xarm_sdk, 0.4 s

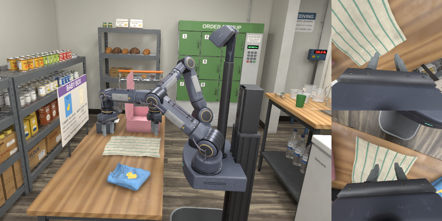R 352 -58 104, 0 0 -100, -42 91 0, 44. L 614 -7 104, 0 0 -100, 57 82 0, 44. Base. Camera 251 1308 666, 3 -95 -30, -100 -4 4
right.set_servo_cartesian([352.3, -58.5, 104.0, -180.0, -0.3, -155.0])
right.set_gripper_position(340)
left.set_servo_cartesian([614.2, -7.0, 103.7, 179.9, -0.1, 145.3])
left.set_gripper_position(343)
base.move(0.0, 0.0, 0.0)

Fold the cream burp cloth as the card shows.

right.set_servo_cartesian([346.4, -59.9, 86.1, -179.9, -0.2, -165.3])
right.set_gripper_position(317)
left.set_servo_cartesian([618.9, -28.2, 85.3, 179.9, -0.1, 161.1])
left.set_gripper_position(319)
base.move(0.0, 0.2, 0.0)
